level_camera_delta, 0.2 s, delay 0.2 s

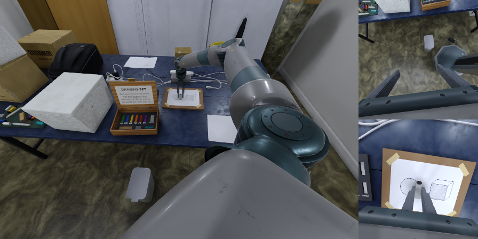R 12 668 756, -1 100 0, 100 1 -6, 20. L -518 337 -139, 1 95 30, 100 0 -1, 128. Base. Head -45 52. Camera 1450, 0 78 62, 100 0 0

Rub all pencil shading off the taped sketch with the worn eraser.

R620504497500500499494 L501499501500500500500 B500500500 E501499
